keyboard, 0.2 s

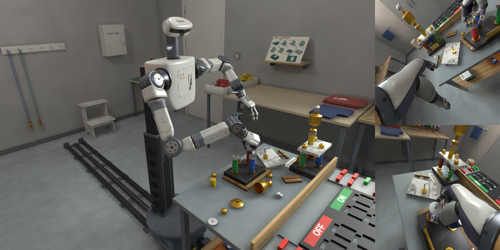R 326 635 1178, 4 92 40, 100 -1 -8, 21, tips 16 21 124, 15 70 126, 7 45 65, -10 42 58, -22 41 52. L 370 573 1475, 0 100 0, -68 0 73, 96, tips 15 12 123, 23 -105 124, 6 -106 125, -10 -40 66, -22 -40 59. Base. Camera 775, -1 38 92, 100 3 0

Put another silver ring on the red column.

R> x16 L> d2 r4 s9 e1 l1
